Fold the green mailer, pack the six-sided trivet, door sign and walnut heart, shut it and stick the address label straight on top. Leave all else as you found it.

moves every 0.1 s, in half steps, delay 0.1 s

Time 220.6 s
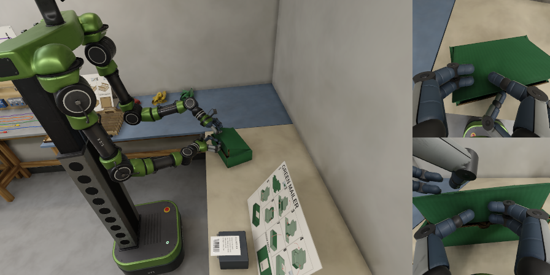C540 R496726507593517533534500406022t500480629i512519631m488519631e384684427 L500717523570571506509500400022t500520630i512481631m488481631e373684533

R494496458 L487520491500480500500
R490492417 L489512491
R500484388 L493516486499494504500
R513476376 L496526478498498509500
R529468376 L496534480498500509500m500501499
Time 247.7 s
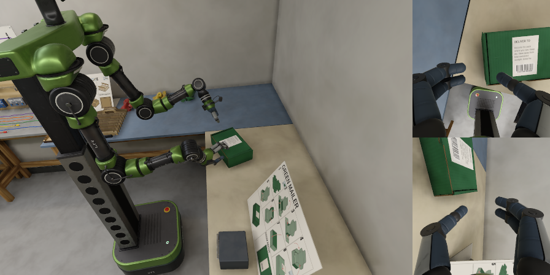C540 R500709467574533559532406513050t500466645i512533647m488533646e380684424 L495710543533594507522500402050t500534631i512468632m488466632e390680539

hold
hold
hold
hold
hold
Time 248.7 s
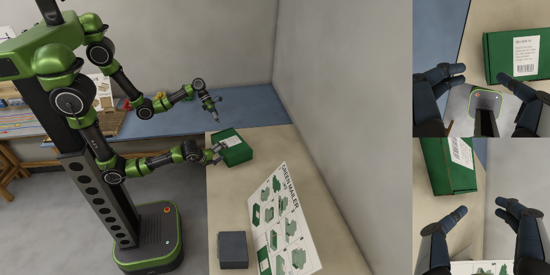C540 R501709467574533559532406513050t500466645i512533647m488533646e380684424 L495710543533594508522500402050t500534631i512468632m488466632e390680539

done
